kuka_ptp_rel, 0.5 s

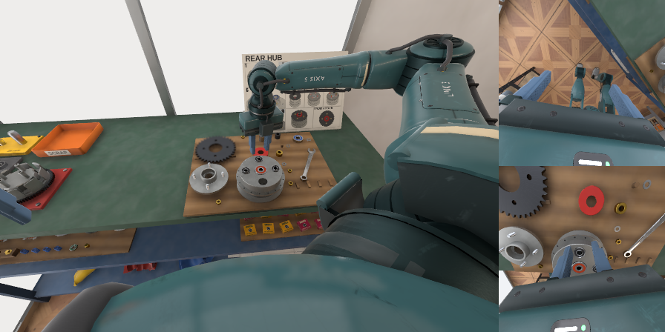R joints 108 69 -114 110 -87 81 -124, 414 -340 108, 0 0 -100, -29 -96 0, 36. L joints 106 48 -82 116 -71 103 -109, 377 177 261, 0 0 -100, 0 -100 0, 110. Torso joints 406. Base. Head -38 47. Camera 92 -49 484, 54 -42 -73, -61 -79 0

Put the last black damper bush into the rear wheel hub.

R: PTP_REL {A1 -4.13, A2 -7.55, A3 -0.85, A4 -27.17, A5 4.72, A6 -2.85, A7 -20.71}
L: PTP_REL {A1 0.12, A2 0.03, A3 0.08, A4 0.00, A5 0.14, A6 0.10, A7 0.01}
SET_torso({t1 -1.0})
